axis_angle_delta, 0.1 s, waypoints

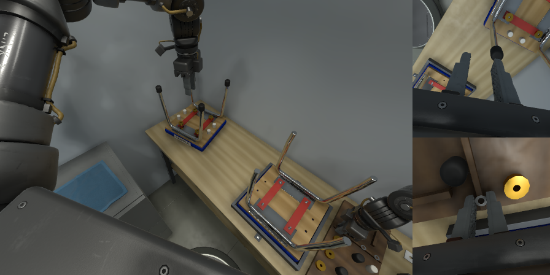R 430 -425 34, 0 0 -100, -88 47 0, 15. L 601 249 410, 0 -1 -100, 100 -2 0, 29. Base. Camera 124 25 753, 61 21 -76, 32 -95 0

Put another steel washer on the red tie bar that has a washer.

right position: -0.3 0.9 1.9; rotation: -0.80 0.37 0.48 0.5; gripper: 1.2
left position: 0.0 0.1 0.0; rotation: 0.66 -0.75 0.01 0.6
base: 0.0 0.0 0.0
